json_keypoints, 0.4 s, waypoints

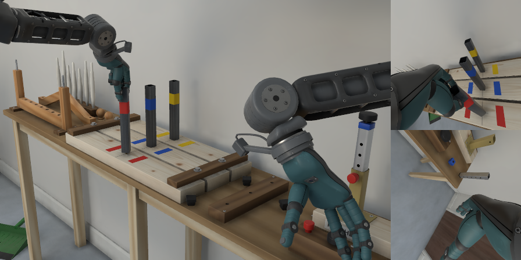R -236 -244 197, -77 -10 -64, 45 -79 -41, 96, tips 15 -12 123, 21 106 124, 4 106 125, -13 107 122. L 366 335 223, -1 0 -100, -100 -6 1, 10, tips 18 -34 123, 21 -68 125, 5 -51 120, -10 -42 57. Base. Camera -816 -216 565, 91 25 -33, 27 -96 1
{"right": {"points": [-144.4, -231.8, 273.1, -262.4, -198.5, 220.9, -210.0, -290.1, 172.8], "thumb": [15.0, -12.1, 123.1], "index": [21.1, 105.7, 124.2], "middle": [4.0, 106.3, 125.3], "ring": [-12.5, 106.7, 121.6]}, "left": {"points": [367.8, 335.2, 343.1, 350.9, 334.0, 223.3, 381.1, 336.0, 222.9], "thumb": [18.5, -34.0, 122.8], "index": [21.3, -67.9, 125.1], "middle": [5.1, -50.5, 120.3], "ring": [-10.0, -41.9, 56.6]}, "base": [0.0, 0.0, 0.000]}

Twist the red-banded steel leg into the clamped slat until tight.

{"right": {"points": [-142.5, -233.5, 272.6, -260.6, -199.5, 220.9, -209.1, -291.9, 173.0], "thumb": [14.9, -12.0, 123.1], "index": [21.1, 105.6, 124.2]}, "left": {"points": [375.0, 332.1, 342.0, 365.2, 337.5, 222.1, 381.6, 326.1, 222.0], "thumb": [19.4, -76.9, 97.8], "index": [19.3, -34.9, 111.1], "middle": [6.1, -50.5, 121.4], "ring": [-10.0, -42.1, 56.2]}, "base": [-0.1, 0.0, 0.000]}
